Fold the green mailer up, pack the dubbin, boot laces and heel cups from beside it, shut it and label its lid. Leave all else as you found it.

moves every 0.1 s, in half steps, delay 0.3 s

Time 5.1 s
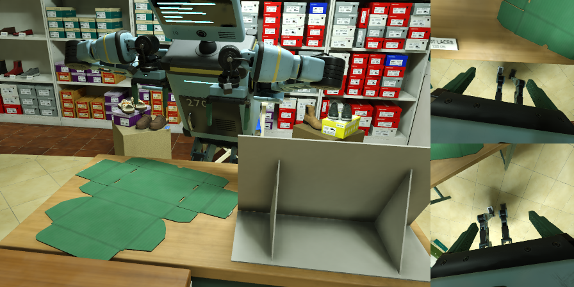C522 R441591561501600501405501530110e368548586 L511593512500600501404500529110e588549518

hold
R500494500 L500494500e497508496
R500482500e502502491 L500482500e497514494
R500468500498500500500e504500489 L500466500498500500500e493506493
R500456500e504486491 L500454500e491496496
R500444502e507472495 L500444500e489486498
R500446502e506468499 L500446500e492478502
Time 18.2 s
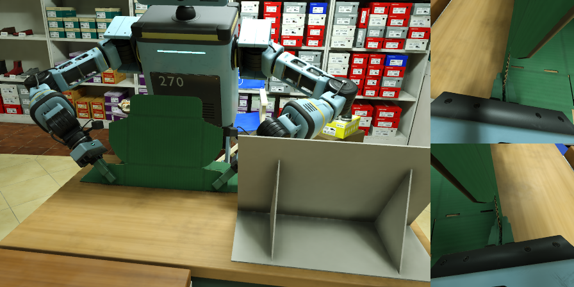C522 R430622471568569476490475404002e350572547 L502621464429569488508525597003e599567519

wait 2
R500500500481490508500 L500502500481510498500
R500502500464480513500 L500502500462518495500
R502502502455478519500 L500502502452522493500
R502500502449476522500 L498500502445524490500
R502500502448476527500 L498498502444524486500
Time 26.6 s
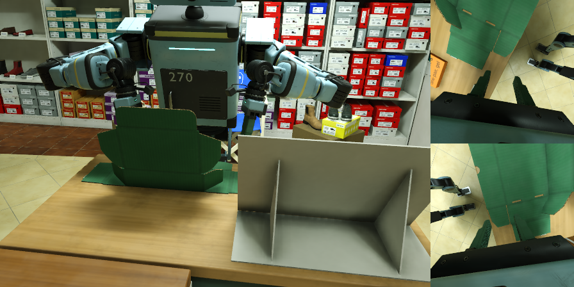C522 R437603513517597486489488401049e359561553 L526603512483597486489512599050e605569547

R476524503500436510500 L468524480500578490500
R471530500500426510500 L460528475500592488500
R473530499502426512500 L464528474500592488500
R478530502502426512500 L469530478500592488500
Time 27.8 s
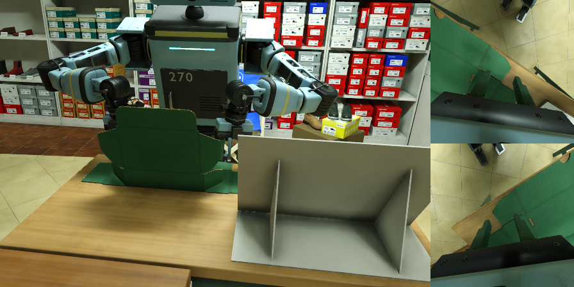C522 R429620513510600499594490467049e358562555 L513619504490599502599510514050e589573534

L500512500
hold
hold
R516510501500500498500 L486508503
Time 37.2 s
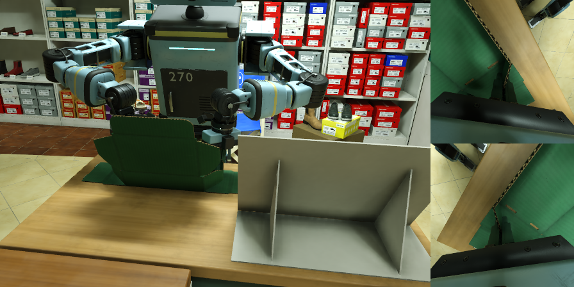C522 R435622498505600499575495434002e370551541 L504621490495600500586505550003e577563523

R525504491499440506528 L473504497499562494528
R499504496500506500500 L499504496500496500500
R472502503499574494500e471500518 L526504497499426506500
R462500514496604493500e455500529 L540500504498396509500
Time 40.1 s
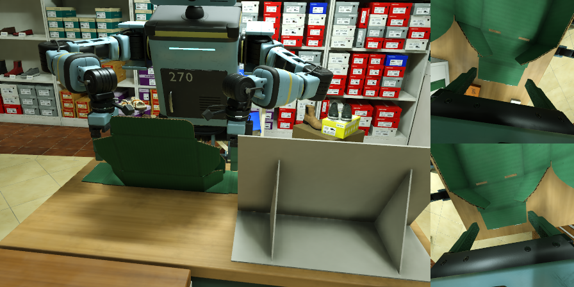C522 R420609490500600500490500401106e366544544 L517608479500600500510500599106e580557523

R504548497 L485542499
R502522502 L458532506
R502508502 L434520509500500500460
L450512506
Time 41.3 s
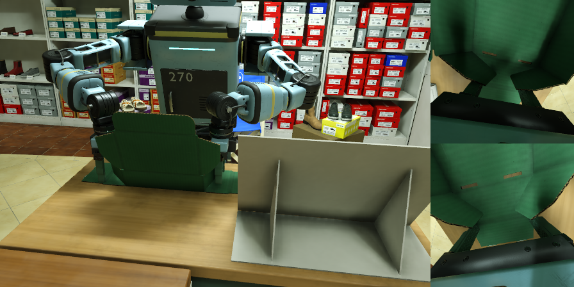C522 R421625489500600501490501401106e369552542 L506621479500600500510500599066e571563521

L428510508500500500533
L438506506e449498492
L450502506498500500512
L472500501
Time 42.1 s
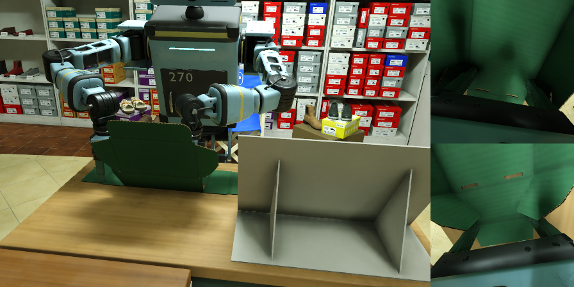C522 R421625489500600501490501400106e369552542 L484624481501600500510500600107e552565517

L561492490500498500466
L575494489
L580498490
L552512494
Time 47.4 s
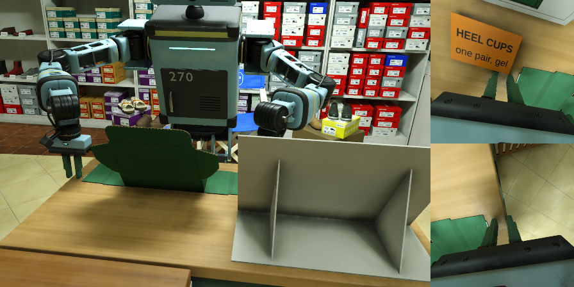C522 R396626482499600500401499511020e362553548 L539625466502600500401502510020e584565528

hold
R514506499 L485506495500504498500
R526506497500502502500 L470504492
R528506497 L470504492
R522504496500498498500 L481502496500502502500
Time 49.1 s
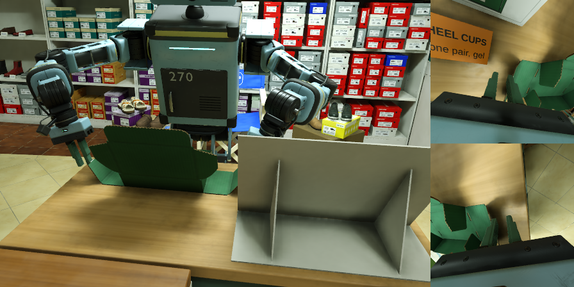C522 R407614481532595497406532512020e358554552 L527613466468595504406468510020e586566529

R508502498499500496500 L489506504501502504500
R466500505502500508500 L528506499498502492500
R451504508502500512500 L548508495497502486500
R451512508503500514500 L549512492497500486500
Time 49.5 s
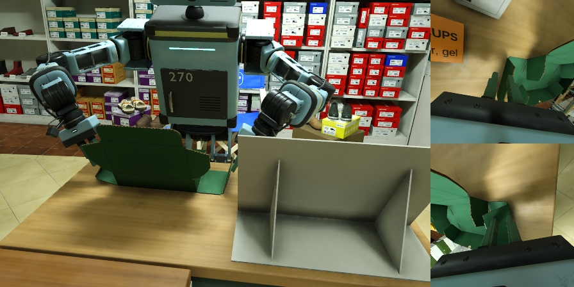C522 R418613479545589495412546510020e360556551 L517611467454589505412454510020e584568529

R454522505502500512500 L546522493500500488500
R460526504500500510500 L540524494500500490500
R460520506 L538518495499500494500
R464502505501498504540 L536510495498500498494
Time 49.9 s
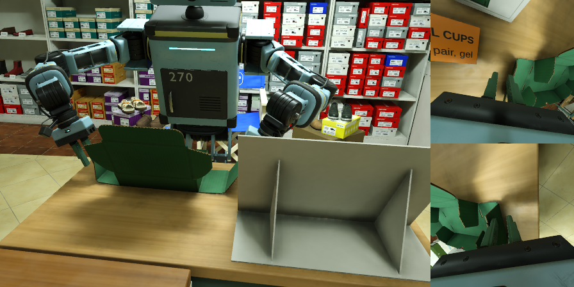C522 R409614481538592496408539511020e358555553 L525613466462592504408461511020e586567530

R491462504500490512540e499470496 L520516498501500504500
R525426503496478523540 L504524499502500508500
R570430505488448523540 L498518500
R604458508485420515539
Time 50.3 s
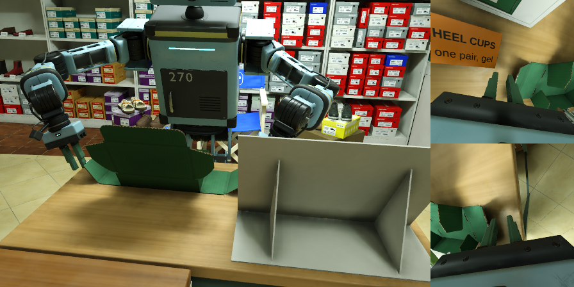C522 R401618481534594496406534510028e356555555 L534617465466594504407466511014e589567531

R614472510484408513500e548484452
R608476509484406513500e553480451
R587492509489404514500e554486455
R565508508494406520500e555494459
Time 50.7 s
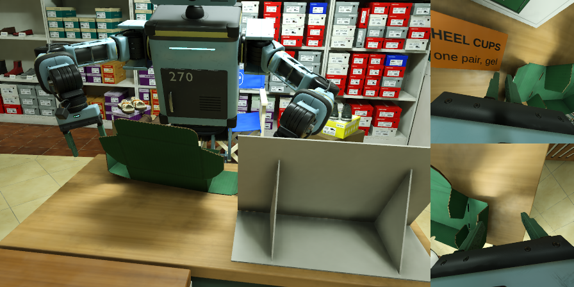C522 R414605483521598498406520472086e361548548 L534621465463593504408462511014e589569532

R554516508494406522500e556496463
R550516506496410519500e551494470 L500498498
R540528506498442511500
R527544505503476504479
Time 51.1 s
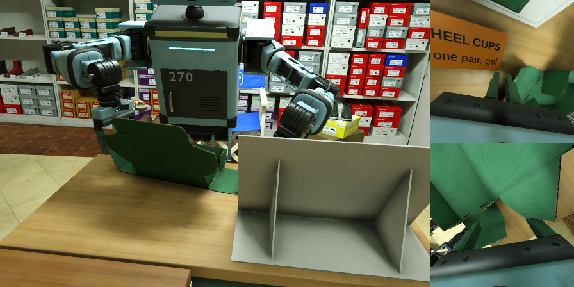C522 R433603485509600501448506415096e373545539 L534621465463593504408463511014e589569532

R518540500
R516530499506492499460
R502518498
R496510503500498500500
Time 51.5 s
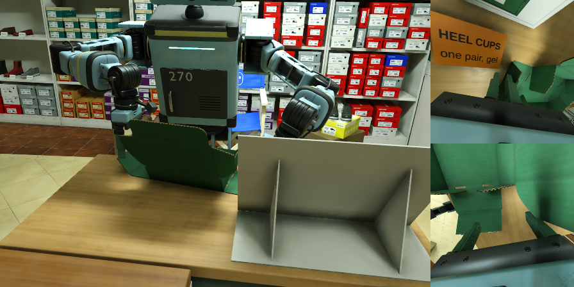C522 R438606486500600498485498401096e379545535 L535618465463593504408462511014e589568532

R496510503
L500502500
hold
hold
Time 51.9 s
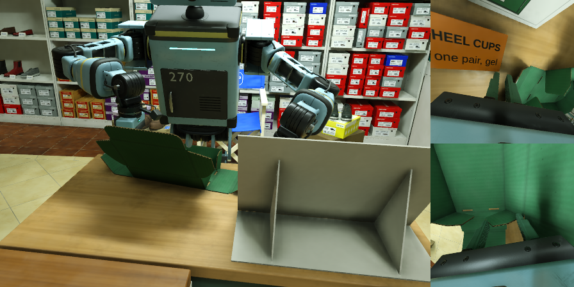C522 R441610486500600499488499401058e381547534 L534620465463593504408462511014e589569532

R496506503502500500516 L511488496
R498496502 L519472492500502500500
R498464500 L504442497498508498500
R503436506500504500500 L479420508495518495500
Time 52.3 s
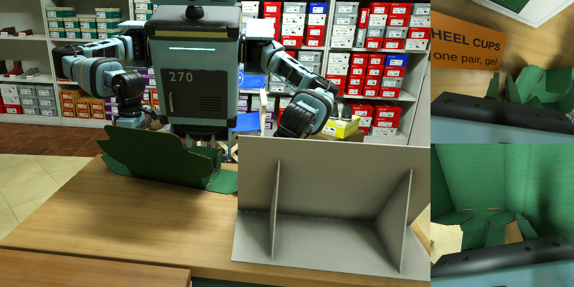C522 R441610486500600499489499401058e381547534 L534621465463593504408462511014e588569532

R529448531492512502500 L453428519488538490500e486464478
R556476556487520505470 L432452526483554485500
R566496568483518505500e515486491 L423464525482560483500
R565506571481512506500 L423466523482560483540
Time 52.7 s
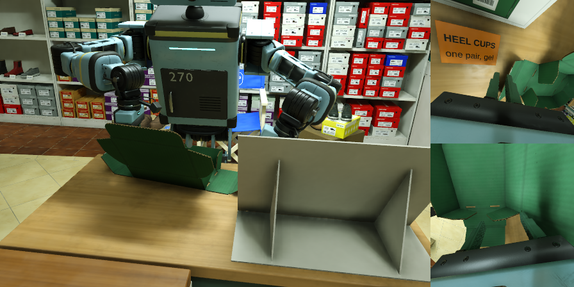C522 R441603487500600500488500401074e380544534 L535609465465593505408464518014e589564531

R563512573483508505500 L429472522482560483540
R565510573482508503500 L432478519483562485540
R565512573480508504500 L440488516487562486540
R558516566483506505500 L446496515491564487540e449482479
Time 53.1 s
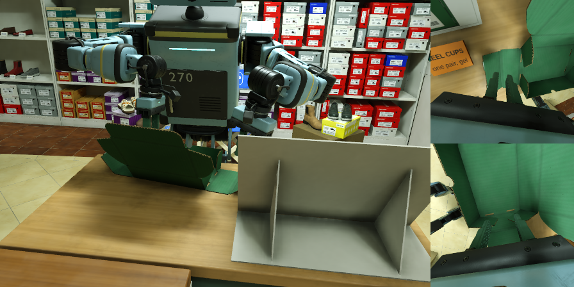C522 R454601501496599487476487404044e383541533 L518599470478598505422480559024e581559524

R533540532490504502500 L449502512496564489538e450482483
R505564495498502500486 L453506509496564491500
R492570481 L452510505494564491500
R493556483500500500460 L456508505494560491500
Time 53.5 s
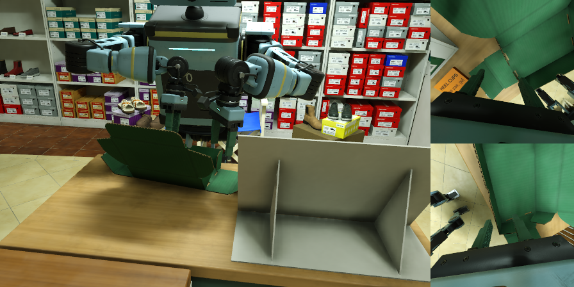C522 R467603517492596473472472408044e395542528 L505596473491600502458494591082e570555519

R498532490500500500460 L474504505497538494500
R500510498500500500460
R502500500500500500460
R500500500
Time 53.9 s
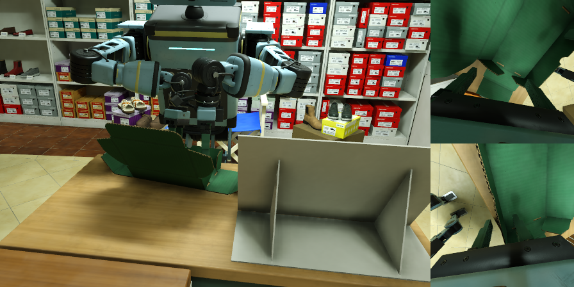C522 R468616515491596472471471409044e397549529 L494598475499600501505499600105e559553516

hold
hold
hold
hold
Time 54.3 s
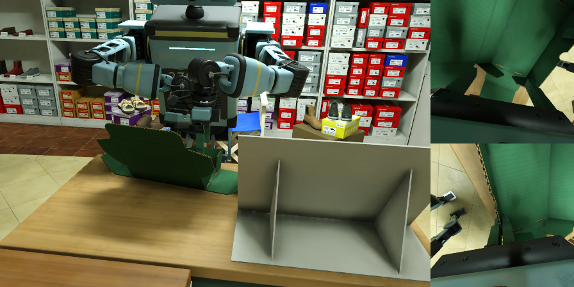C522 R468618515491596473471471409003e397550529 L494598475500600500510500599105e559553516

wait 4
R491498494506496497500
R480498483509490496500
R473498477513488495500
R470500473515486495500e463490511
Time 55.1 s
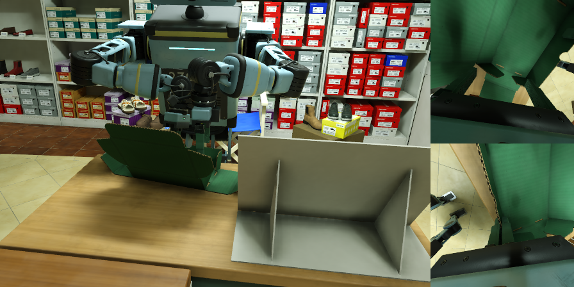C522 R467618515491596473472472408002e397550529 L494598475500600500510500599105e559553516

R468498470517486495500
R468498472518486497500
R473498475516488497500
R480500480512490498500
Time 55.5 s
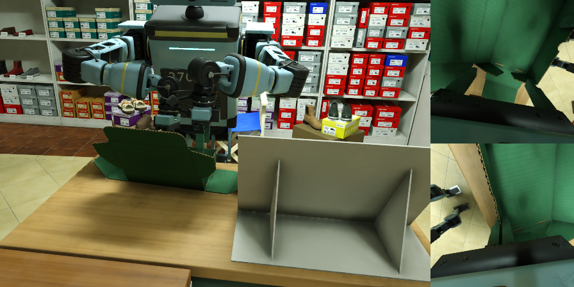C522 R461617509496598483481483403002e390549531 L493598475500600500510500599105e559553515

R487500488
hold
hold
hold
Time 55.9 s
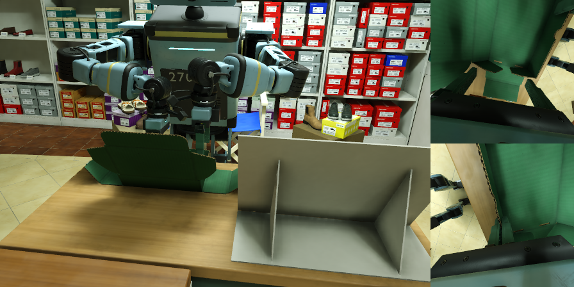C522 R456617504499600493489493401002e385548532 L493598475500600500510500599105e559553515

R500500500504500499500 L502524502500500500496
R500500498506500499500 L505546503
R502502498508500498500 L505550503
R502500498506500499500 L500536502500500500491
R500500500504500499500 L499520504
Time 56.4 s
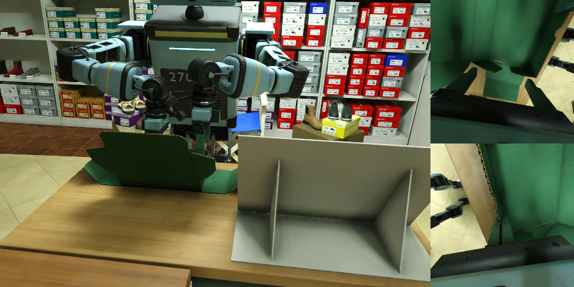C522 R456617504499600494489494401002e385548533 L494599475500600500510500599101e559554516

L500510510500500500491
L502510512
L502512510502500500491
L502514510
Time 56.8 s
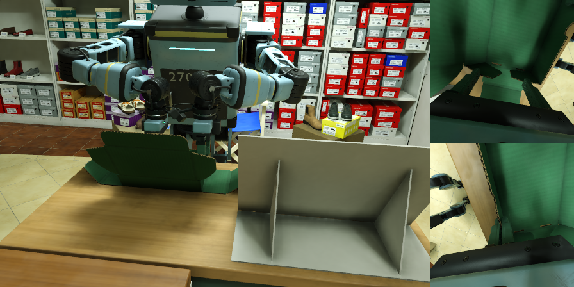C522 R456617504499600498489498401002e386549532 L494607476500600500510500599092e560558517

L502514512502500500492
L502518512e504502501
L502518508
L503516504
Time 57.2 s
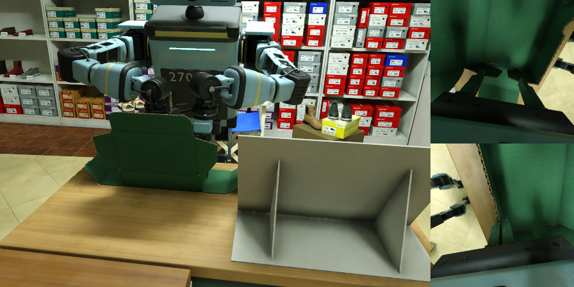C522 R456617504499600498489498401002e386549532 L494608478500600499510501599074e561559517

hold
hold
hold
R500498498502500500519
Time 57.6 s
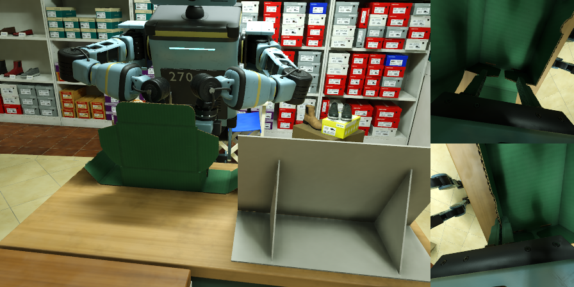C522 R456617504499600498489498401002e386549532 L494609480499600499510501599065e562559517

hold
hold
hold
R500480498
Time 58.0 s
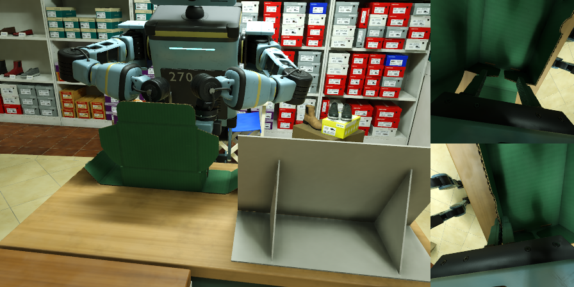C522 R456617504499600498489498401011e386549532 L494609480500600499510501599065e563559517

R500444498
R489426496500504500500
R468432492500512500500e474458511
R439454481502522500500e459468520
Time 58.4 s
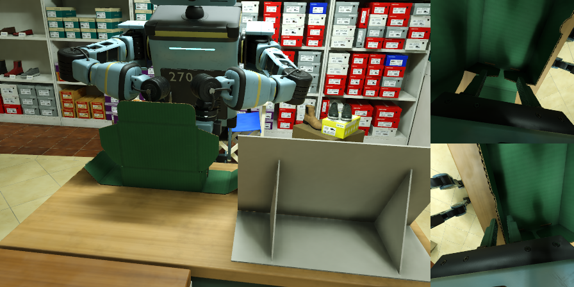C522 R456615504499600499489499401021e385548532 L494609480500600499510501599065e562559517

R411476471504532499500e441486534
R393492466502542498500e438498539 L500512498
R389502463502548498500e441502540
R389512463502552498500e449506539
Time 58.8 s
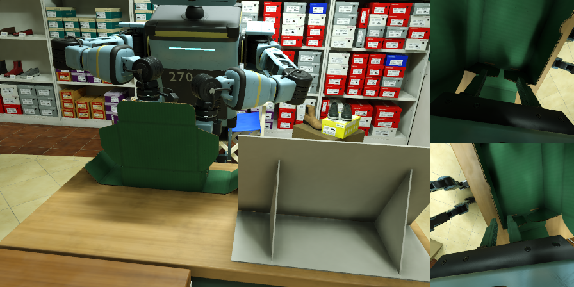C522 R449601502499600499480499402021e380540535 L495609480499600499510501599065e562559517

R395520462502554498500
R408524465505560493500
R428524474508572480500
R440522477509580472500
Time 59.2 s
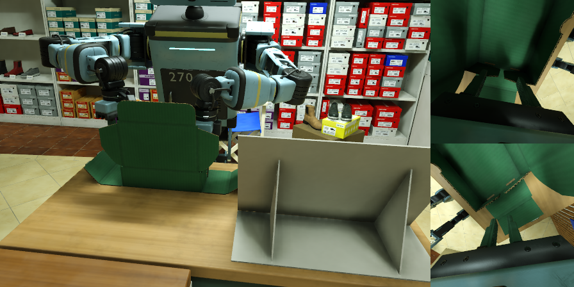C522 R425601494501600500447501415021e366540543 L494609480500600499510501599065e562559517

R444524476511582471500e472520532
R448526474511580471492e475518529
R450530475509576472500e477522529
R468544482506554476500
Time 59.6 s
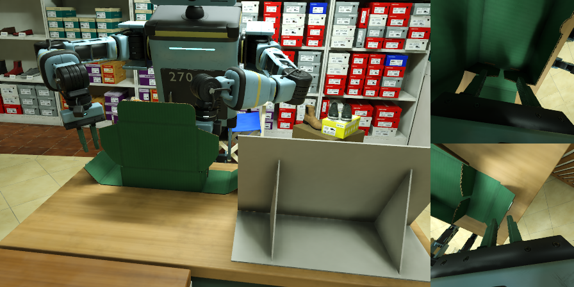C522 R408606487515599503412514455021e359545550 L494609480500600499510501599065e562559517

R491562487503524485500
R507560495501506494500
R507530496
hold
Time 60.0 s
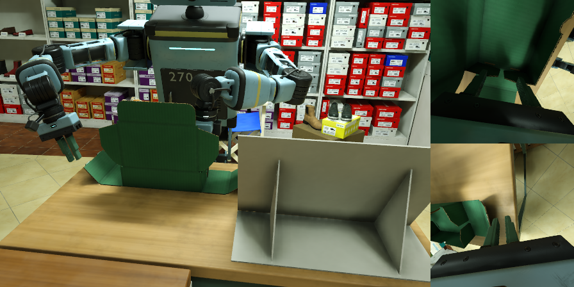C522 R398613482535594497406535507013e354550556 L494609480500600499510501599065e562559517

hold
hold
hold
hold
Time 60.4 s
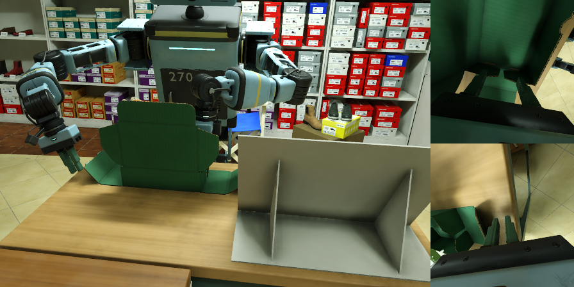C522 R399621482537593496408537510013e355554556 L494609480500600499510501599065e562559517

R500502498
R499502496
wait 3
R529498494496502491504 L502512500502500500503
R559492488491504483521 L502512500502500500503
R567482489486506482500
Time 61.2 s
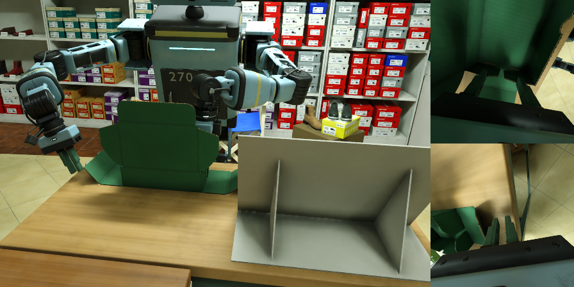C522 R399621482537593496408537510013e355554555 L494609480500600499510501599065e562559517

R561476490482508479520e489502514
R553478492482508473500
R549482492483508467508
R547494493484508460500
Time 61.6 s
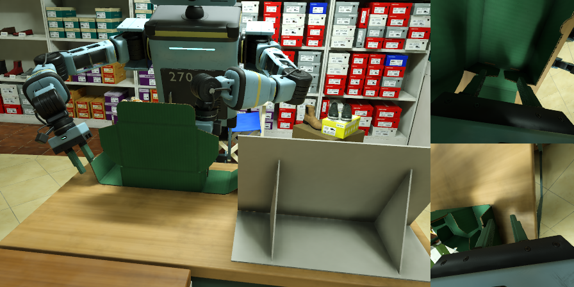C522 R410618480547587487413548510041e355556556 L494609480500600499510501599067e562559517

R544500493486508460497
R539498492487508476500
R537492493488510492493
R537486493492510502500
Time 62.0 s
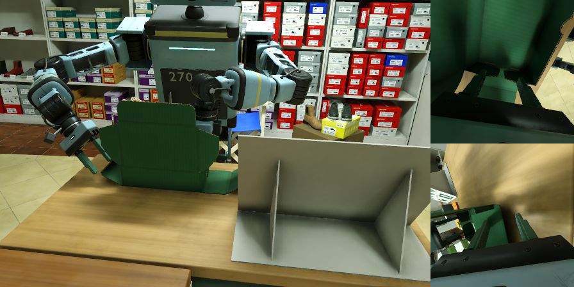C522 R421615479567570474429570508054e353561561 L495609480500600499510501599067e562559517

R534484495493510505500 L500514500502500500492
R536484495491510508500
R535488493493510507504e503476483 L500516500
R537492493494510509500e510476478
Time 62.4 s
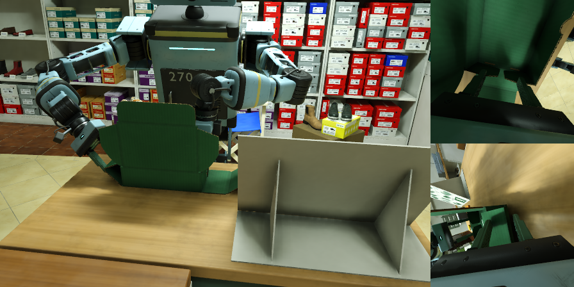C522 R428613478568563463434575507046e352563563 L494609480500600499510501599067e562559517

R538500495493508514505e513482475
R532508496492508522500
R522516496494510530500
R511514496494510534500
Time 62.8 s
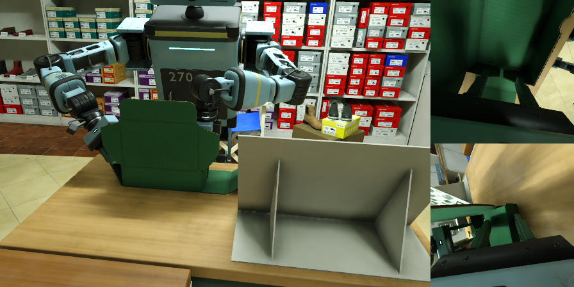C522 R436610477561565454430571508055e353559560 L494610480500600500510500599058e562559517

R507514496494508534495
R502516498495508536500
R497518496493508538487
R497520496493506538500
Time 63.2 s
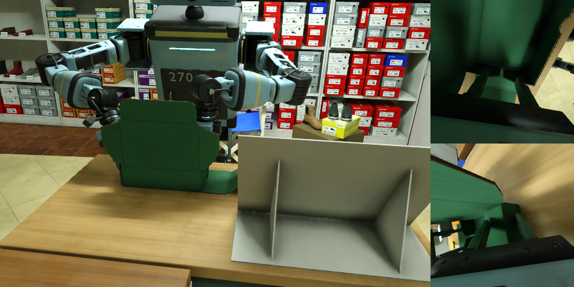C522 R441612477543573447417555509055e357557554 L494610480500600500510500599058e562560517

R498520498493504538490e534496467
R493522497493504538500
R496524499493502538490
R492522500492502534490
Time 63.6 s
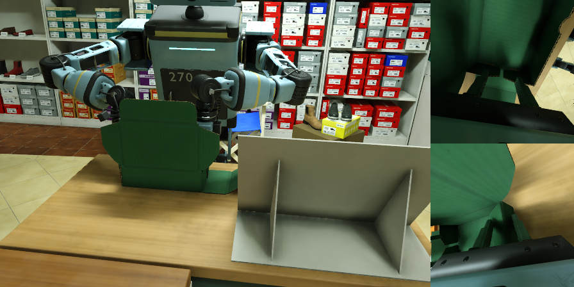C522 R440615477518578440405530511035e363557548 L494610480500600499510501599058e562560517

R492520500493502528494
R490520500498500519500 L502512500
R494516499502500508500
hold
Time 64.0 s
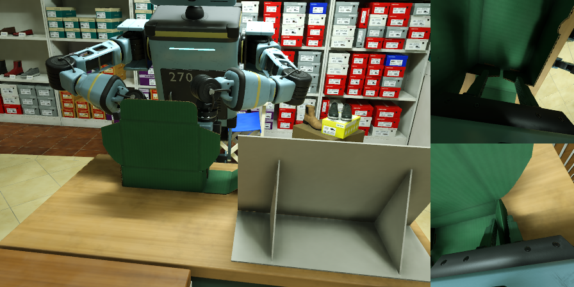C522 R439617477497575434401506511021e371557542 L494610480500600499510501599058e562560517

hold
hold
hold
R500502498500500500500 L500502498500500500500
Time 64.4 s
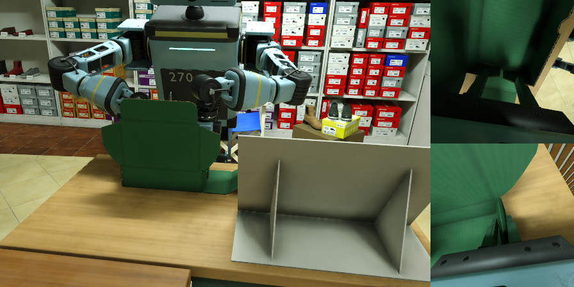C522 R439618477493574433401500511019e373558541 L494610480500600499510501599058e562560517

hold
L500502498
hold
hold
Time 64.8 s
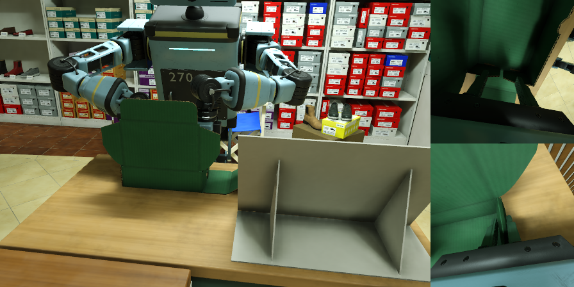C522 R439618477493573432401501511019e373558541 L494610480500600499510501599059e562560517

hold
R496504501502500502500 L500506502
R494506501504500501500 L501510504502500500500
R494508501 L501512504
R494508501502502502500
hold
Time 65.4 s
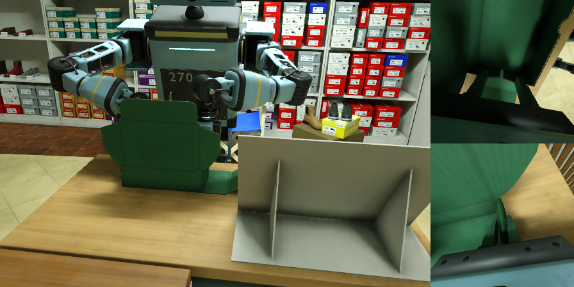C522 R439618477493574433401500510019e373558541 L494610480499600499510501599059e562560517

hold
R492504502502500502491
R488502502
R488500502500502500500
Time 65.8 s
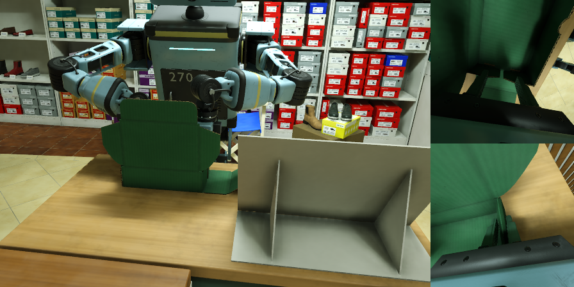C522 R439619477493574433401500511018e373558541 L494610480499600499510501599059e562560517

R492500500 L500506502
L500484502
R495502497500500502494 L508460500502494500461
R498512500500500502500 L547458493500464500500
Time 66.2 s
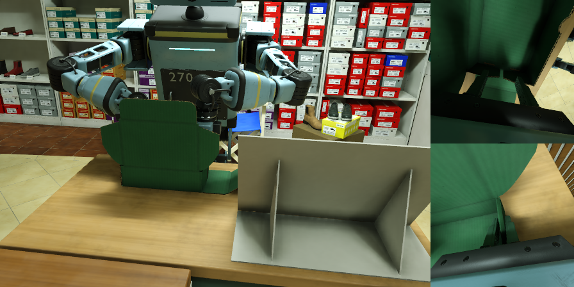C522 R438619478493574434401501511014e372558541 L494610480500600500510500599059e562560517

R500524502 L589478487500434500500
R500534502 L606498481502422500500
R502542502 L601508474503420504500
R502548500 L580516472511420512500e560508527
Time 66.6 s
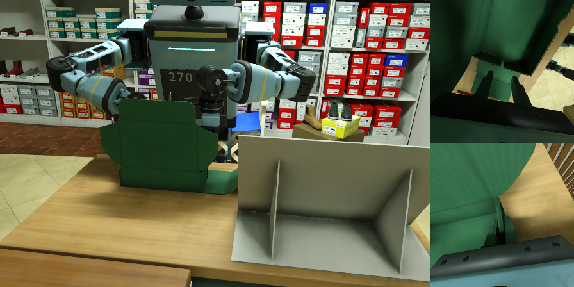C522 R437619477493574433401500511011e372558542 L501603480500600500492500600032e566557518

R502554500 L562520472519418523500
R502552500 L553524469520418529500
L550530464520418529494
L546532462520420529500
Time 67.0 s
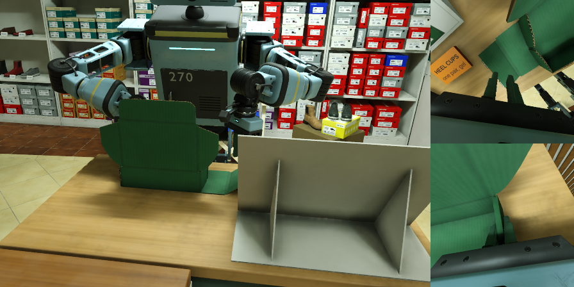C522 R437621477492574433401500511009e372560542 L521605476492600504436492576020e581559524

L540536466518428527500
L522554477512456518500
R502542498 L502566489504486511500e500524510
R502526498 L495546493
